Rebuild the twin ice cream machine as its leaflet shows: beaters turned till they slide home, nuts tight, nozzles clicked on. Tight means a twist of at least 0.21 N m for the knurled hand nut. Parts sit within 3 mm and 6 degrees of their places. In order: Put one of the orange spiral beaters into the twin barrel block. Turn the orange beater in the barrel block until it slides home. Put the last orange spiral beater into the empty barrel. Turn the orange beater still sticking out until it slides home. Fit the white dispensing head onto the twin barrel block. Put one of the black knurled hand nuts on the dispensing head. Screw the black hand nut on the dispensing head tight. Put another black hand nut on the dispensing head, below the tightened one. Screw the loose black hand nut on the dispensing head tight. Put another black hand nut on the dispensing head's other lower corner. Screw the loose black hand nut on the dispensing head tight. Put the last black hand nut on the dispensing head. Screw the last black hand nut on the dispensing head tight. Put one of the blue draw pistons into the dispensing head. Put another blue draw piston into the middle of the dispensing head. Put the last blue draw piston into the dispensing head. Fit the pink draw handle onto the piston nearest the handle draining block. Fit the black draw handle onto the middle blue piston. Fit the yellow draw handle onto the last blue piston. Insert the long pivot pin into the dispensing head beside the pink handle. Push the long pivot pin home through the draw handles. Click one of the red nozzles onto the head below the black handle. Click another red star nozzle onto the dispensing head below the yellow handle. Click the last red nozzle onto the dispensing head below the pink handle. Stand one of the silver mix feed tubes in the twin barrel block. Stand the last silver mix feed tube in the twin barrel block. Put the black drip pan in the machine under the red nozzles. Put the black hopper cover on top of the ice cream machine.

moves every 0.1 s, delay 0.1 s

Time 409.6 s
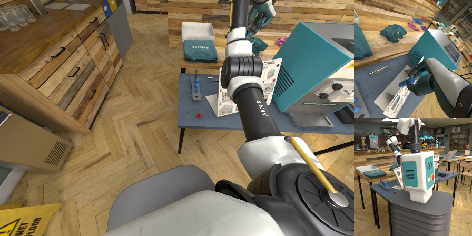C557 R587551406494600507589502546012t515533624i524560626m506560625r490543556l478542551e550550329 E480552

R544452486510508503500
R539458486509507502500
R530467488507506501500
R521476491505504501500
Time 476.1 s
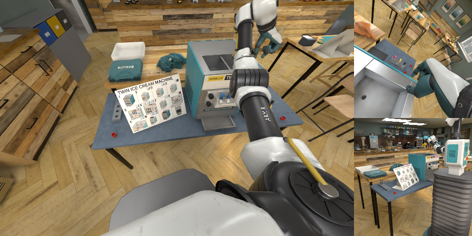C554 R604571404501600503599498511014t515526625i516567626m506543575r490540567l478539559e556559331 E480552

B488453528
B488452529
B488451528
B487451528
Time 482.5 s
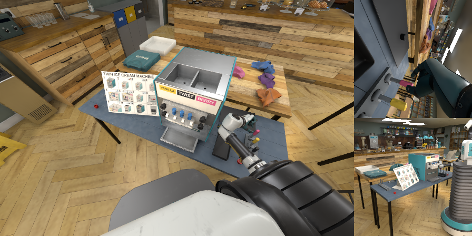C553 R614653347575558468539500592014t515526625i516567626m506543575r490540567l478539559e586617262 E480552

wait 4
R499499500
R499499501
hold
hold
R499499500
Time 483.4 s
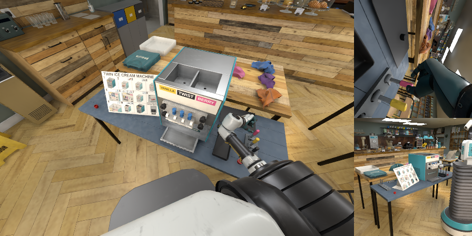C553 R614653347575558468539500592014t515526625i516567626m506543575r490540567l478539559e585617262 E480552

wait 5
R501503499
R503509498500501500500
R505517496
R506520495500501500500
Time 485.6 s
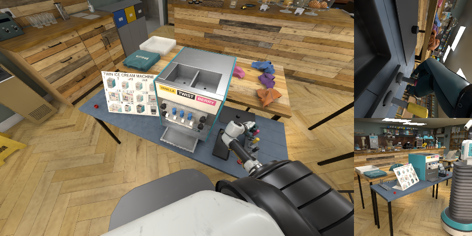C553 R622666343574558466541500591008t515530625i516563626m506543575r490540567l478539559e585617260 E480552

Rt500506500i500493500
Rt500505500i501493500
Rt500506500i501493500
Rt500504498i501494498m500500499r500500499
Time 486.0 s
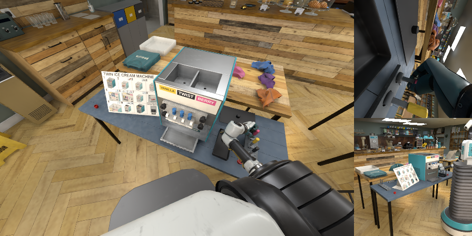C553 R622666343574558466541500591002t515534625i516558627m506543575r490540567l478539559e585617260 E480552

Rt501510496i502489495m500500497r500500497l501500499
Rt502515494i503485493l501500497
Rt502516494m500500497r500500497
Rt502515495m500500497r500500497l501500497
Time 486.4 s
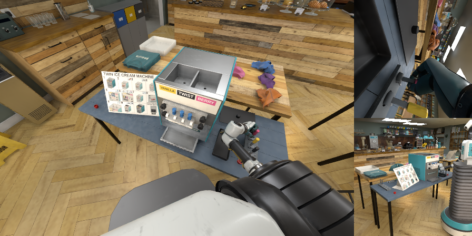C553 R622666343574558466541500591000t515535624i517556626m506543572r490540563l479539557e585617260 E480552

Rm500500497r500500497
Rm500500497r500500497l501501498
Rm500500497r500500497l500500498
hold
R499498500m500500497r500501497l500500498
R499493500
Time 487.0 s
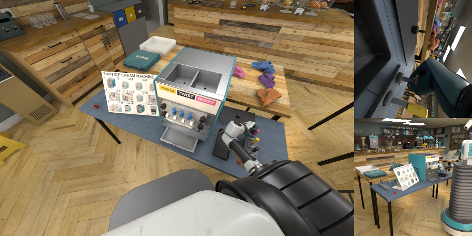C553 R622666343574558466541500591000t515535624i517557626m506544567r490540559l479539553e585617260 E480552

R499487500m500500497
R499479502499500500500m500501498r500501499l500501499
R499472506498498501500
R499460518495494504500
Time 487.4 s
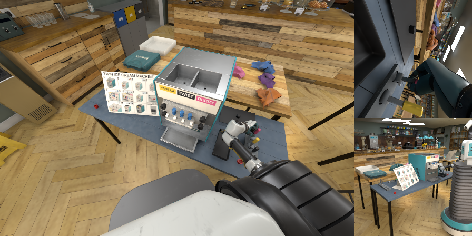C553 R622661344574558466541501591000t515535624i517557626m507544563r490541557l479540552e589614261 E480552

R499451530491490507500m500501499r499501499l500501499
R497443538488486509500
R494441539488485509500
R491439536488483509500
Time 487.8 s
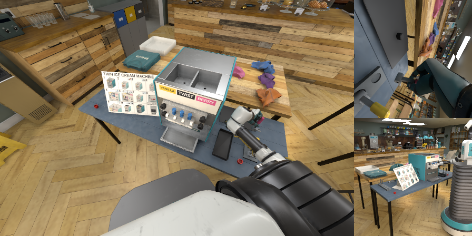C553 R621642355574561470526516595001t515535624i517557626m507545563r490542556l478541551e600601271 E480552

R488438534489482508500
R484438530491481507500
R480439527492481507500
R474439522494479505500
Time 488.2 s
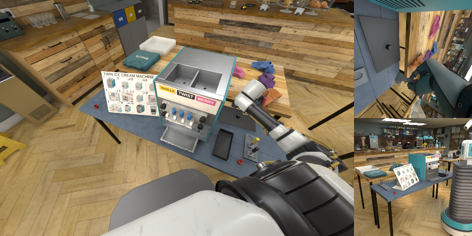C553 R616618369574564479499531595001t515535624i517557626m507545562r490542556l478542551e606586282 E480552

R468440519496478504500t503514496r500501500
R463441515498477502500
R460444512500477502500
R457446509502476501500
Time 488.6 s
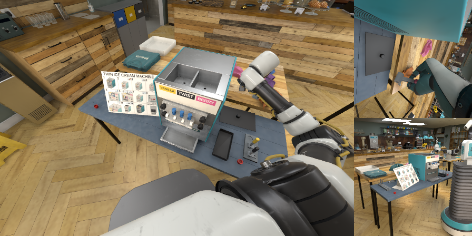C553 R604595377574567499469536588001t516535624i517557626m507545562r490543556l478542551e604581290 E480552

R455447507503476501500
R451450506504475501500
R449454505505474502500
R446459504506472502500
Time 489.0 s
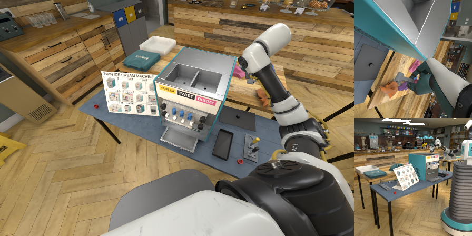C553 R585575381569568527441531574001t516535624i517557626m507545562r490543556l478542551e595584300 E480552

R443462504506472503500
R440469504506472504500
R438474505505472505500
R437478504505471506500
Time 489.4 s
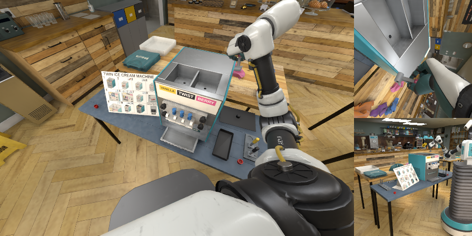C554 R562562384549567556415523548001t516535624i517557626m507545562r490543556l478542551e581586311 E480552

R437481504505471507500
R436483504505472507500
R435485504505472507500
R435486503505473507500
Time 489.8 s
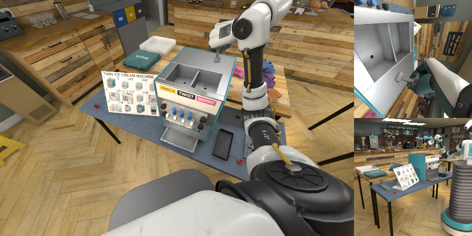C554 R536555386518566573402513512001t516535624i517557626m507545562r490543556l478542551e565587319 E480552

R437487502505473508500
R443488501505476508500
R451490500505480507500
R502502502499503498500 B500500500
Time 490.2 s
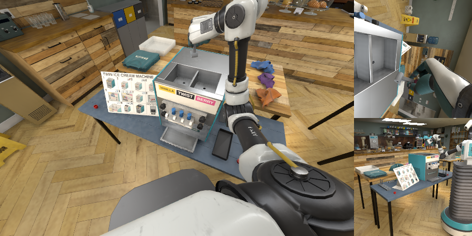C553 R516551388492562578401505485001t516535624i517557626m507545562r490543556l478542551e554587323 E480552

Rt503515495i501486495
hold
hold
R503499500
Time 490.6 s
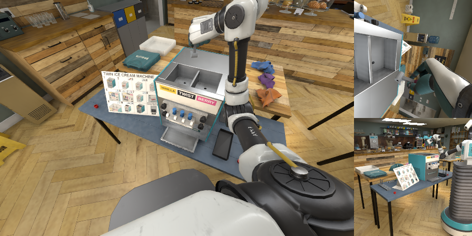C553 R518552388494563578401507487001t517535624i516557626m507545562r490543556l478542551e558587322 E480552

R500499497500500500500
R498498493
R496498489
R497497489t500514495
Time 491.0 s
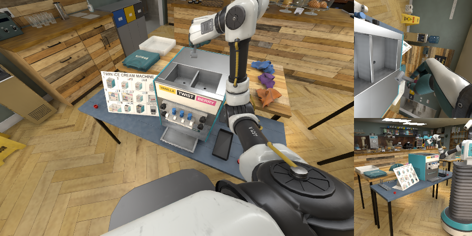C554 R518552386494563578401506487001t518535624i516557626m507545562r490543556l478542551e557588321 E480552

R498498493
hold
hold
hold
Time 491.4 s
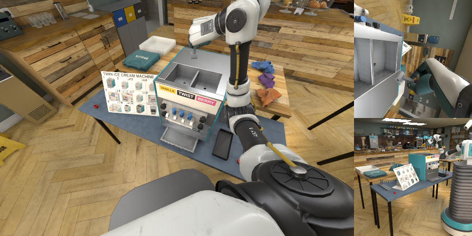C554 R518552385494563578401506487001t517536624i516557626m507545562r490543556l478542551e558588321 E480552

B500501498
B498507492
B496515482
B495524470
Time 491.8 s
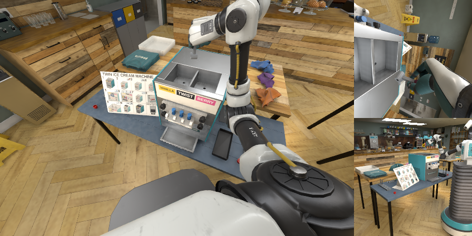C554 R517553384494563577401506487001t517536624i516557626m507545562r490543556l478542551e557588319 E480552

B494533459
B492541450
B490547442
B490553435
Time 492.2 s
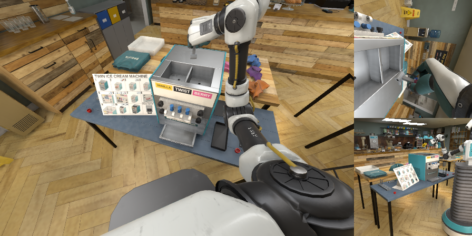C554 R517552384494563578401506487001t517536624i516557626m507545562r490543556l478542551e556588318 E480552

Rt500513495i503484494 B490557430
B490560426
B489561424
B489561425
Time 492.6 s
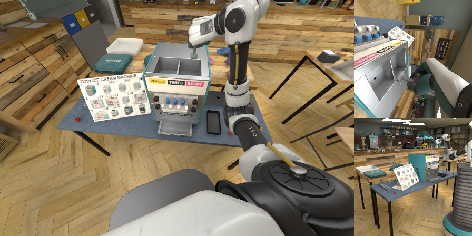C553 R517552385494563578401506487001t516535624i516557626m507545562r490543556l478542551e557588318 E480552

R499498499 B490559428
B490556431
B490552435
B491546443
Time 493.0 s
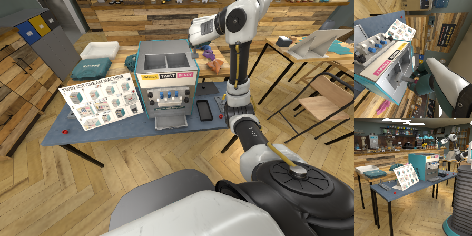C553 R518552385494563578401506487001t516535624i517557626m507545562r490543556l478542551e558588319 E480552

B492539452
B494532461
B495523472
B497514482
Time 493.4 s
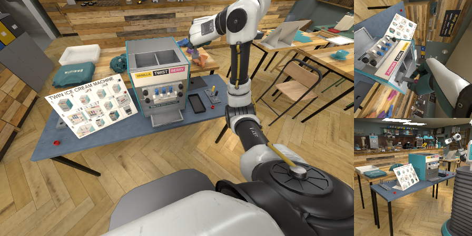C553 R518552385494563578401506487001t516535624i517557626m507545562r490543556l478542551e560588321 E480552

hold
hold
hold
hold
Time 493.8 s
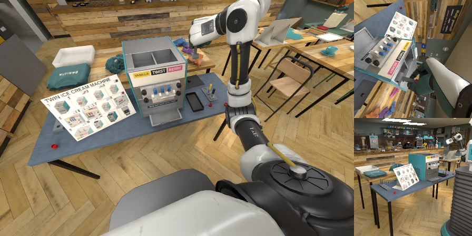C554 R518552385494563578401506487001t516535624i517557626m507545562r490543556l478542551e559588321 E480552

hold
hold
hold
hold
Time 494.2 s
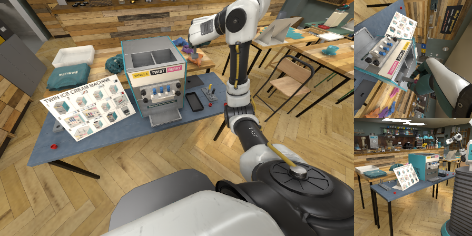C554 R518552384494563578401506487001t516535624i517557626m507545562r490543556l478542551e558588321 E480552

hold
hold
hold
B500500499
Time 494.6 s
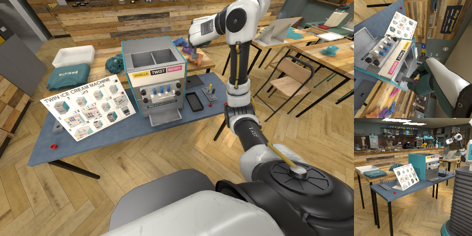C554 R518552385494563578401506487001t516535624i517557626m507545562r490543556l478542551e558588321 E480552

B502501493
B503503486
B503503485
hold
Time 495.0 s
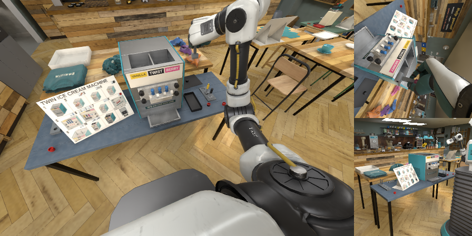C554 R518552385494563578401506487001t516535624i517557626m507545562r490543556l478542551e558588321 E480552

hold
hold
hold
hold
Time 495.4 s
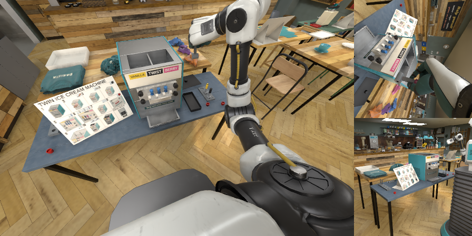C554 R518552385494563578401506487001t516535624i517557626m507545562r490543556l478542551e558588321 E480552

hold
R494508495500499500500
R488520490501497501500
R481534484501495502500
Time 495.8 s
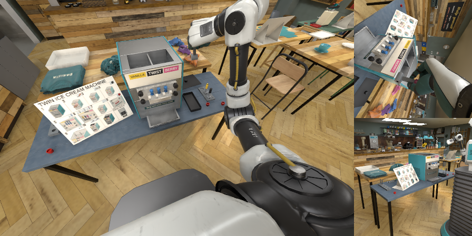C554 R516556383493563578401506486001t516535624i517557626m507545562r490543556l478542551e559591319 E480552

R477543481502494502500
R474549479502494502500
R473550479501494502500
R472550479501493502500
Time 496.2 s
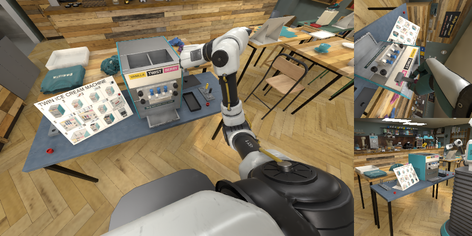C554 R506575376485561578403504478001t516535624i517557626m507545562r490543556l478542551e557607307 E480552

R473550479501493502500
R473550479502493502500
R475548480501494502500
R479540483501495502500
